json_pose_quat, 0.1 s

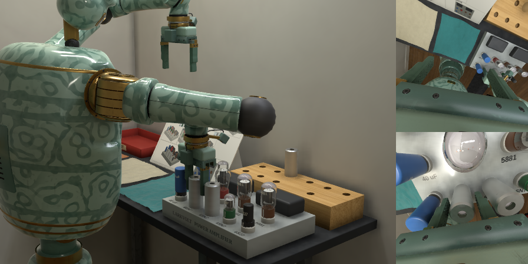R 327 -199 109, 1 0 -100, 1 -100 0, 52. L 443 34 414, 0 0 -100, 14 -99 0, 110. Base. Camera -570 -1339 624, 60 76 -24, 78 -62 0
{"right": {"position": [0.327, -0.199, 0.109], "rotation": [0.000, -1.000, -0.003, -0.004], "gripper": 0.052}, "left": {"position": [0.443, 0.034, 0.414], "rotation": [0.002, 0.997, 0.072, 0.002], "gripper": 0.110}, "base": [0.000, 0.000, 0.000]}

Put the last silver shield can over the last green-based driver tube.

{"right": {"position": [0.327, -0.199, 0.127], "rotation": [0.001, -1.000, -0.003, -0.003]}}
